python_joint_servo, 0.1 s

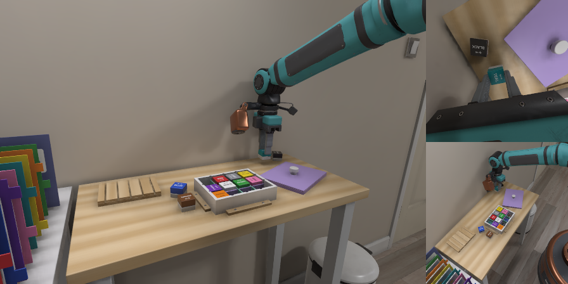R joints 7 16 96 0 68 -79, 790 -90 52, 0 0 -100, -95 31 0, 32. Camera 234 505 294, 80 -54 -27, -56 -83 1
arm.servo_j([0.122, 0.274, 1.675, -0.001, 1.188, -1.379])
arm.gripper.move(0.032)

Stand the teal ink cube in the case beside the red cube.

arm.servo_j([0.062, 0.228, 1.664, 0.002, 1.242, -1.347])
arm.gripper.move(0.024)
